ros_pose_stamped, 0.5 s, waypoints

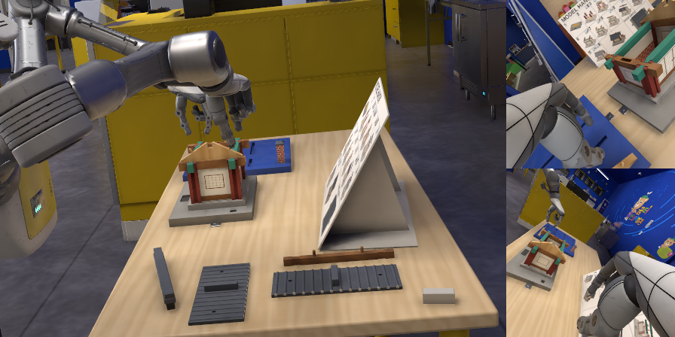R 532 -79 239, 9 26 -96, 32 90 28, 24, tips 14 23 134, 17 79 135, 7 47 80, -11 43 71. L 420 534 118, 0 -1 -100, -95 33 -1, 23, tips 14 -23 134, 16 -78 135, 7 -47 80, -11 -44 71. Base. Camera 558 -1387 536, 0 96 -27, 99 -3 -11
right_pose: {position: {x: 0.5318, y: -0.0791, z: 0.2393}, orientation: {x: 0.168, y: 0.976, z: 0.139, w: 0.024}}
right_gripper: {position: 0.0240}
right_thumb: {thumb_x: 0.0140, thumb_y: 0.0227, thumb_z: 0.1339}
right_index: {index_x: 0.0167, index_y: 0.0791, index_z: 0.1352}
right_middle: {middle_x: 0.0070, middle_y: 0.0468, middle_z: 0.0802}
right_ring: {ring_x: -0.0106, ring_y: 0.0433, ring_z: 0.0714}
left_pose: {position: {x: 0.4199, y: 0.5342, z: 0.1181}, orientation: {x: 0.580, y: -0.814, z: 0.005, w: 0.002}}
left_gripper: {position: 0.0230}
left_thumb: {thumb_x: 0.0141, thumb_y: -0.0233, thumb_z: 0.1345}
left_index: {index_x: 0.0161, index_y: -0.0780, index_z: 0.1349}
left_middle: {middle_x: 0.0069, middle_y: -0.0471, middle_z: 0.0799}
left_ring: {ring_x: -0.0108, ring_y: -0.0436, ring_z: 0.0710}
base: {forward: 0.0000, left: 0.0000, turn_left: 0.000}

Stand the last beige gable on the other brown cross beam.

right_pose: {position: {x: 0.5317, y: -0.0791, z: 0.2395}, orientation: {x: 0.168, y: 0.976, z: 0.139, w: 0.025}}
right_gripper: {position: 0.0241}
right_thumb: {thumb_x: 0.0139, thumb_y: 0.0224, thumb_z: 0.1339}
right_index: {index_x: 0.0167, index_y: 0.0790, index_z: 0.1352}
right_middle: {middle_x: 0.0067, middle_y: 0.0471, middle_z: 0.0795}
right_ring: {ring_x: -0.0106, ring_y: 0.0435, ring_z: 0.0714}
left_pose: {position: {x: 0.3966, y: 0.5866, z: 0.0796}, orientation: {x: 0.676, y: -0.737, z: 0.000, w: -0.001}}
left_gripper: {position: 0.0228}
left_index: {index_x: 0.0165, index_y: -0.0768, index_z: 0.1354}
left_middle: {middle_x: 0.0068, middle_y: -0.0465, middle_z: 0.0795}
left_ring: {ring_x: -0.0108, ring_y: -0.0430, ring_z: 0.0702}
base: {forward: 0.0002, left: -0.0002, turn_left: 0.000}
